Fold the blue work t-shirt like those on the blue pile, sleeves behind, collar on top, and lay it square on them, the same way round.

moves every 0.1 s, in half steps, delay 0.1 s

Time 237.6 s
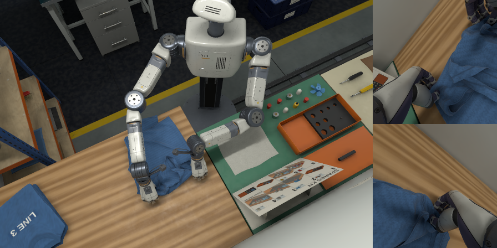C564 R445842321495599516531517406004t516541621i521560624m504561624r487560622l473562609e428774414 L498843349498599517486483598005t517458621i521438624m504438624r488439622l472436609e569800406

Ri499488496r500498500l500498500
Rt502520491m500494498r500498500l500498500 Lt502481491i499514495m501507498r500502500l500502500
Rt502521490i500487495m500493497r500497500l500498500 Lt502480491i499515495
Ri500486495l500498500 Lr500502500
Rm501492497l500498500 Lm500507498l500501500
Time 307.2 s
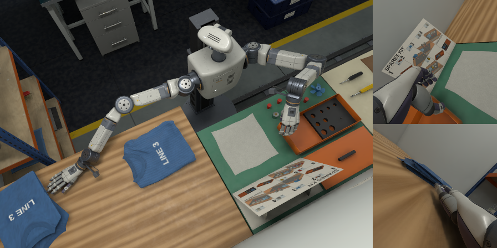C564 R326857334460586468433449446030t556604574i527644597m504654599r482645598l460622585e405806429 L604800394500600499512501599060t515491624i521416626m504416625r488416622l473413610e655789476

R487500490m500501498
R487500490m500500501
R487502490m500499503
R487502490m500499503
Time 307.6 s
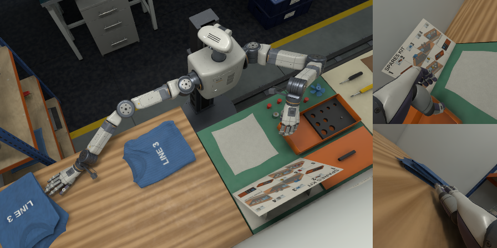C564 R323857331460586468433449446031t556604574i527644597m504657595r482645598l460622585e408808422 L604800395500600499512501599060t515491624i521416626m504416625r488416622l473413610e655789476

R487502490502500499500m500498504
R487502490
R488502491502502499500m501497504
R491504492m501496505e524528462
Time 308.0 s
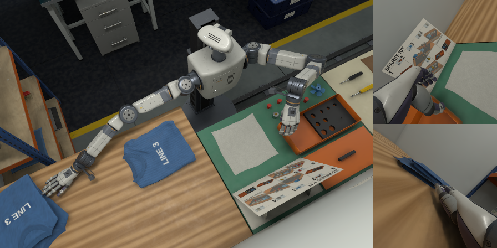C564 R320857330460586468433449446032t556604574i527644597m504657597r482645598l460622585e410811417 L604800395500600499512501599060t515491624i521416626m504416625r488416622l473413610e655789476

R494502492500500500500m501496505e522530466
Re513520478
R499502498m501497504
Rm501499502
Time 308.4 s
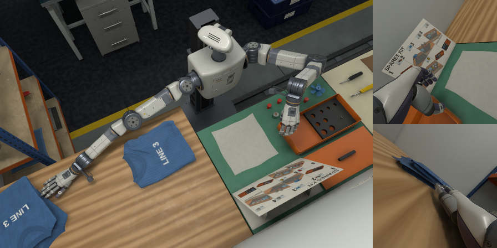C564 R319857328460586468433448447030t556604574i527644597m504655600r482645598l460622585e415816411 L604800394500600499512501599060t515491624i521416626m504416625r488416622l473413610e655788476

R502502499m500498503
Rm500497504
R503498500e493486510
R508498504e480468527
